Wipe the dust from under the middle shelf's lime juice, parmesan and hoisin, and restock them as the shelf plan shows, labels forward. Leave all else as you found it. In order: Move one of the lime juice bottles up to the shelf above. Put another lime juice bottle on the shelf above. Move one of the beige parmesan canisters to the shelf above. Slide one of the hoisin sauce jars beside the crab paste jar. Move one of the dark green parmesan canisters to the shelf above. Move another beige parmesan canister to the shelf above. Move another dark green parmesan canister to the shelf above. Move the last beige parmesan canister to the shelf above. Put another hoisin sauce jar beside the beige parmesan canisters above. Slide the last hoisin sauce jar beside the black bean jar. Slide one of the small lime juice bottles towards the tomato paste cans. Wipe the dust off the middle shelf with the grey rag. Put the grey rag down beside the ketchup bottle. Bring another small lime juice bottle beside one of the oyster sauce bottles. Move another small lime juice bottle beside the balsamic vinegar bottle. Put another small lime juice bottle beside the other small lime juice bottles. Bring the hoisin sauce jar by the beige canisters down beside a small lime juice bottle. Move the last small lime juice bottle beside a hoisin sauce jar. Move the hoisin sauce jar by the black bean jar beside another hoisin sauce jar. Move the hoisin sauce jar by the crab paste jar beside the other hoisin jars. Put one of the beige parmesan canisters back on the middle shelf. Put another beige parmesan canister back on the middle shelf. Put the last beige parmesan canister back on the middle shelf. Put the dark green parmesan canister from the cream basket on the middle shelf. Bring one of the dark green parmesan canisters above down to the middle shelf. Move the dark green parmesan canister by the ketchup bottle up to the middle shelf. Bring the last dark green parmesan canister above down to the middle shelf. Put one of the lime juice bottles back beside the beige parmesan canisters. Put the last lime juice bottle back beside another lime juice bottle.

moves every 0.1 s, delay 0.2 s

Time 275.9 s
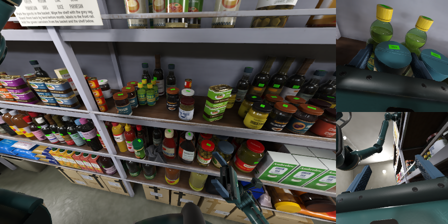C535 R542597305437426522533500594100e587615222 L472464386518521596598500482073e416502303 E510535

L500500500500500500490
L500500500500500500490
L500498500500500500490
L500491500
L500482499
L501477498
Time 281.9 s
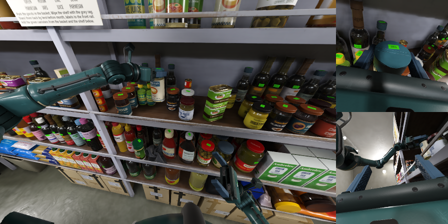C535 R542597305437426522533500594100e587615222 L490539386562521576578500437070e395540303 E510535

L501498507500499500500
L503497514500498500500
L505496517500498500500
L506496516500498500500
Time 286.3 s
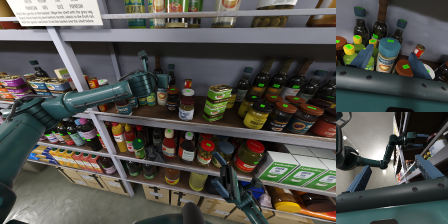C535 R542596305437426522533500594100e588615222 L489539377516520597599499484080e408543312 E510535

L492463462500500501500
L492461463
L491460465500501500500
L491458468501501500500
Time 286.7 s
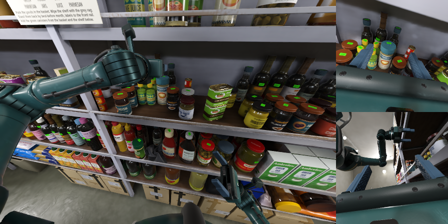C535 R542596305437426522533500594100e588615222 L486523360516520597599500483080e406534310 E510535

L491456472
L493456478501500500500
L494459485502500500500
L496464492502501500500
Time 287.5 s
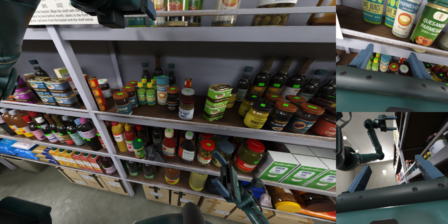C535 R542596305437426522533500594100e588615222 L480488343518517597598500481080e408516306 E510535

L504451517503501500500
L507452523503502499500
L509456526
L510466526501501500500
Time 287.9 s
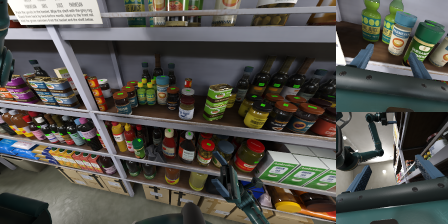C535 R542596305437426522533500594100e588615222 L481468349520514597598500480080e415508306 E510535

L512477525500502500500
L515486527499502500500
L518492529497502501500
L518498528496502501500
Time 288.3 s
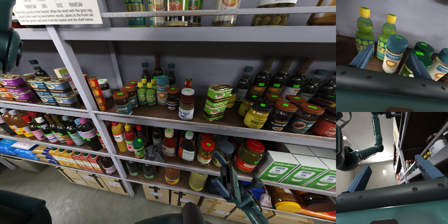C535 R542596305437426522533500594100e588615222 L486454361523515596597500477080e425502306 E510535

L515502523495501501500
L508503514
L502501504499501500500
hold
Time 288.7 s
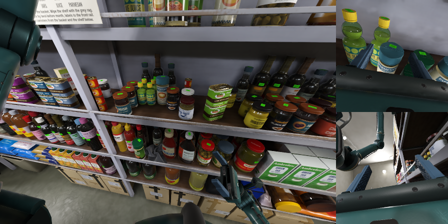C535 R542596305437426522533500594100e587615221 L493454372524522594597500475080e433500307 E510535

hold
L503502505498500501500
L504504510495501502500
L504507511494501502500
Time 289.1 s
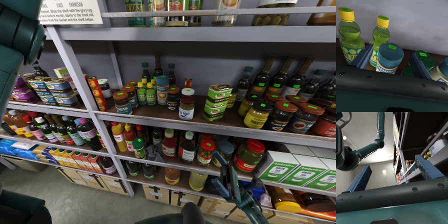C535 R542596305437426522533500594100e588615222 L493454373525524594597500474080e434500307 E510535

L502508510494501502500
L501508509494501502500
L501507507494501501500
L502507506495501501500
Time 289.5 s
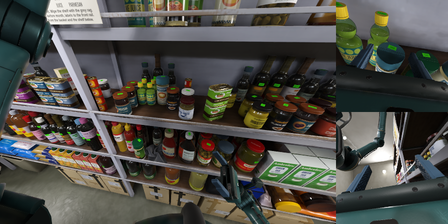C535 R542596305437426522533500594100e588615222 L494457377526532591596501473080e439498307 E510535

L501507506496501501500
L501506506496501501500
L501506505496500501500
L501503502498500501500
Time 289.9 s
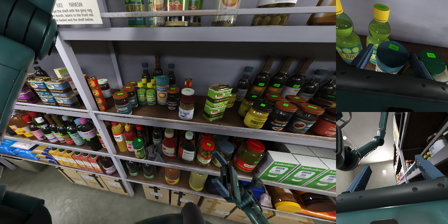C535 R542596305437426522533500594100e588615222 L495460380527539588596500471080e442498307 E510535

L500501500500500500460
L501501500500500500460
L501501500500500500460
L501501500500500501460
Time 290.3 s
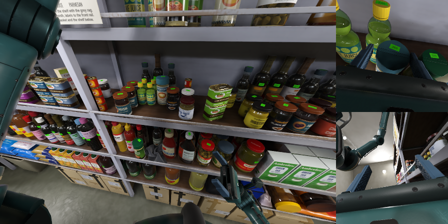C535 R542596305437426522533500594100e588615222 L495461381527542587596500471075e443497306 E510535

L500499500500500500490
L500494500500500500490e501493498
L500488500500500500490
L500489499
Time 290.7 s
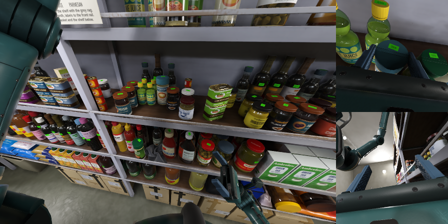C535 R542596305437426522533500594100e587615222 L495461381526542587596500471070e443496306 E510535

L500495498
hold
hold
hold
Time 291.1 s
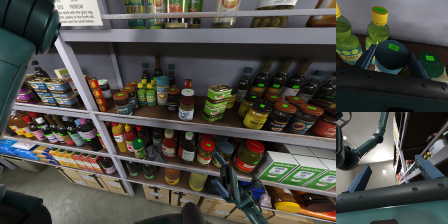C535 R542597305437426522533500594100e587615222 L495459381526542587596500471070e444495305 E510535

hold
hold
L500499500
L496500497
L490501492
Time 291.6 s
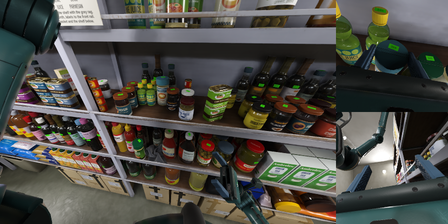C535 R542597305437426522533500594100e587615222 L495459381526542587596500471070e445495305 E510535

L485502489500499500500
L483502487500498500500
L482500485500498500500
L480496482500498500500
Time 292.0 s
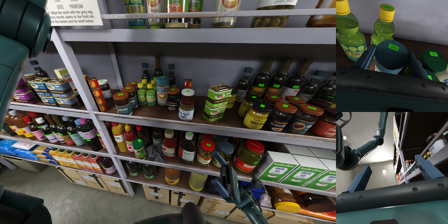C535 R542597305437426522533500594100e587615222 L490460377525542587596500473070e438497306 E510535

L480490479500498500500
L481483476500497500500
L486480476
L490481477500498500500
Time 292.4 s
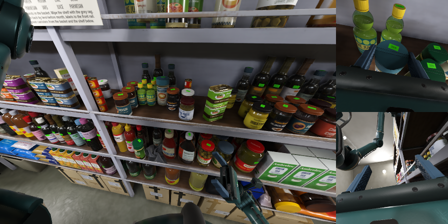C535 R542597305437426522533500594100e587615222 L481456368521542588597500476070e431496303 E510535

L492485474
L492488466501499500500
L492493461501499500500e486493488
L494501460500499500500e480493486
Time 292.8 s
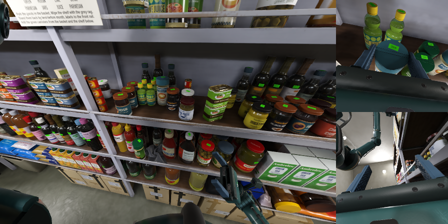C535 R542597305437426522533500594100e587615222 L477449355520542589598500478070e429491299 E510535

L495510466e477496487
L497516475500499500500e478500490
L498522483e478503492
L499529486499499500500e475505492
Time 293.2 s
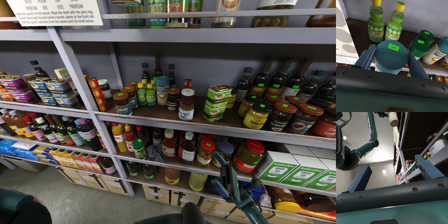C535 R542596305437426522533500594100e587615222 L475453341518541589598500480070e420490294 E510535

L499537488499499500500e475510495
L500546492e477517501
L501551498499499500500e480521506
L502551503e484522508
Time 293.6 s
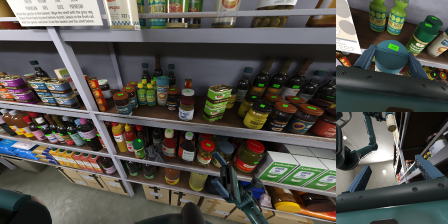C535 R542597305437426522533500594100e587615222 L475472335517541589598500481070e408495292 E510535

L502548505500499501500e487521507
L502542507500499501500e490518506
L503535508499499500500
L503530509
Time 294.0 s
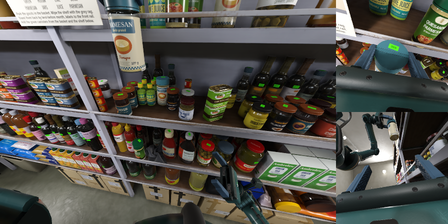C535 R542597305437426522533500594100e587615222 L476491338516541590599500483070e402504295 E510535

L503531512
L503536516500499500500
L505541520
L506543524500499500500
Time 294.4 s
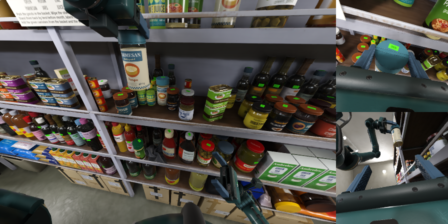C535 R542597305437426522533500594100e587615222 L477506343515542590599500484070e400512298 E510535

L506543527500498500500
L507542529
L508540531500499500500
L509539533500498500500
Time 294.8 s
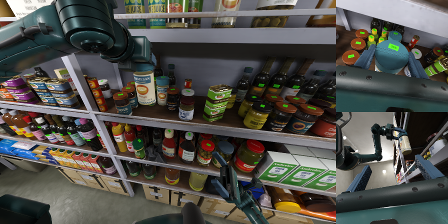C535 R542597305437426522533500594100e587615222 L480525355513542590599500486070e400521303 E510535

L509536534500498500500
L509531534500498500500
L507524530
L506517524500499500500
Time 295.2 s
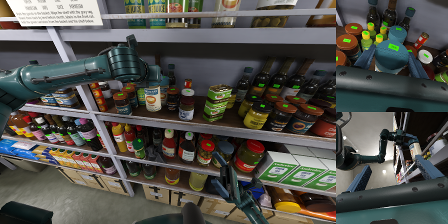C535 R542597305437426522533500594100e587615222 L483542370510542590599500489070e405529309 E510535

L504509516
hold
L500498501
hold
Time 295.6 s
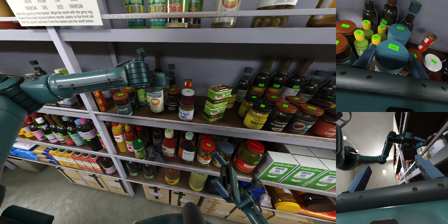C535 R542597305437426522533500594100e587615222 L485548378509542590599500490070e408532311 E510535

hold
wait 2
L500498499
hold
hold
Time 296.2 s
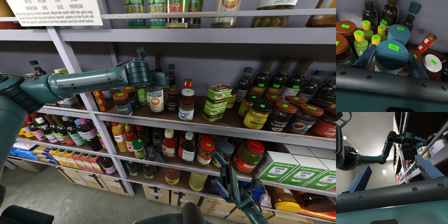C535 R542597305437426522533500594100e587615222 L485547378509542590599500490070e408532311 E510535

hold
L501502505
L503506511500499499500
L504508514
L504508513
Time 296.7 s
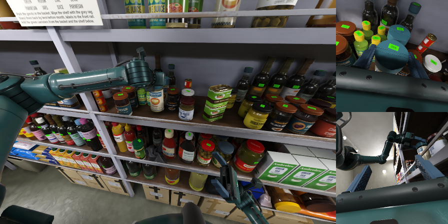C535 R542597305437426522533500594100e587615222 L486548379509542590600500490070e409533312 E510535

L501508507
L500507502
L500504500
L500502499500499500524
